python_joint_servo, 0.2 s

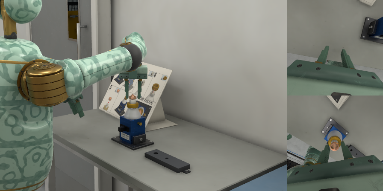R joints 105 -3 -96 52 -115 109 148, 564 21 201, 0 0 -100, 78 -63 0, 37. L joints 91 58 -98 133 85 -94 108, 427 222 104, 37 0 -93, 0 -100 0, 40. Torso joints 335. Base. Camera -433 -1250 626, 62 75 -25, 77 -63 1
right.servo_j([1.832, -0.053, -1.679, 0.899, -2.001, 1.903, 2.583])
right.gripper.move(0.037)
left.servo_j([1.586, 1.009, -1.709, 2.317, 1.488, -1.634, 1.882])
left.gripper.move(0.040)
torso.move(0.335)
base.move(0.000, 0.000, 0.000)

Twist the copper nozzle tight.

right.servo_j([1.833, -0.054, -1.680, 0.899, -1.998, 1.903, 2.564])
right.gripper.move(0.042)
